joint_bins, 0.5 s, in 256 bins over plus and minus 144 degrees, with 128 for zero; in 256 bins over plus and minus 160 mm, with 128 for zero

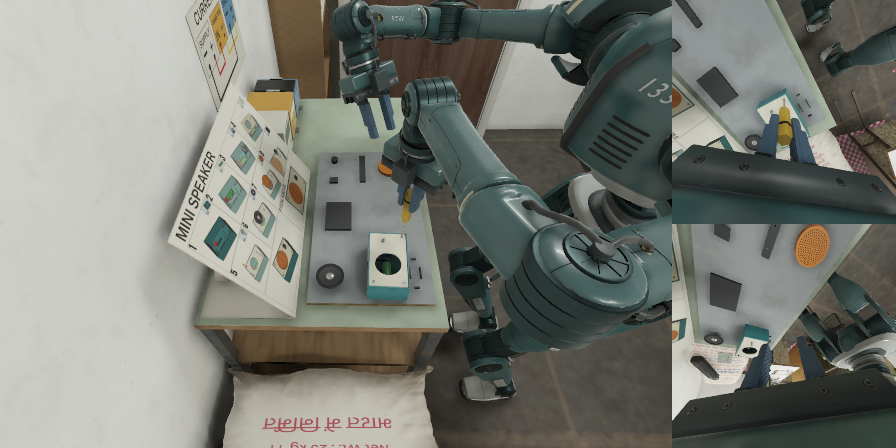R joints 76 37 -63 86 -73 102 102, 457 -133 1021, -31 39 -87, -77 -64 -1, 37. L joints 98 25 -94 105 -83 87 -55, 414 52 995, 0 0 -100, -72 69 -1, 16. Torso joints 400. Base. Camera 517 496 1489, 5 -62 -78, -100 -4 -3

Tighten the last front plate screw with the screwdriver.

128 128 128 128 128 128 128 85 126 128 130 128 127 130 73 0 128 128 128 128
